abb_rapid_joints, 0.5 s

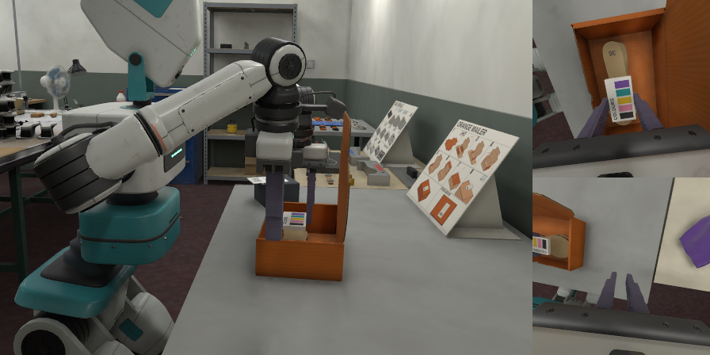R joints 116 72 -86 97 -68 113 -147, 395 -382 171, 0 17 -98, -2 -98 -17, 21. L joints 121 -2 -107 78 -56 81 -21, 428 -65 91, 1 1 -100, 100 -6 0, 54. Torso joints 209. Base. Camera 418 -1121 421, -5 97 -22, 100 6 2
T_ROB_R: MoveAbsJ [115.6,72.3,-85.6,96.5,-68.4,112.6,-147.1], vmax, fine, tool0;
T_ROB_R: g_MoveTo 21.4;
T_ROB_L: MoveAbsJ [120.5,-2.0,-107.3,77.5,-56.2,81.3,-21.1], vmax, fine, tool0;
T_ROB_L: g_MoveTo 53.9;
Set_torso [209.1];
Set_base [0.0,0.0,0.0];

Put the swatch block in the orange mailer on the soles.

T_ROB_R: MoveAbsJ [115.6,72.3,-85.6,96.6,-68.4,112.5,-147.1], vmax, fine, tool0;
T_ROB_L: MoveAbsJ [116.4,-2.5,-109.8,79.6,-59.3,76.4,-19.5], vmax, fine, tool0;
T_ROB_L: g_MoveTo 66.9;
Set_base [-0.1,0.0,0.0];
